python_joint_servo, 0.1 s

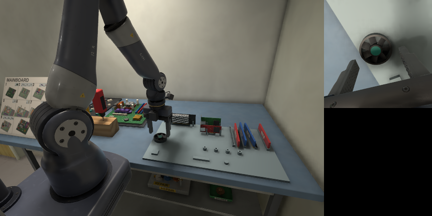R joints 27 31 115 0 34 -17, 347 -145 51, -1 0 -100, -16 -99 0, 72. Torso joints 539. Base. Camera -183 -334 424, 86 28 -42, 27 -96 -7
arm.servo_j([0.467, 0.544, 2.016, -0.005, 0.587, -0.301])
arm.gripper.move(0.072)
torso.move(0.539)
base.move(0.000, 0.000, 0.000)

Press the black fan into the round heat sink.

arm.servo_j([0.464, 0.548, 2.014, -0.006, 0.585, -0.298])
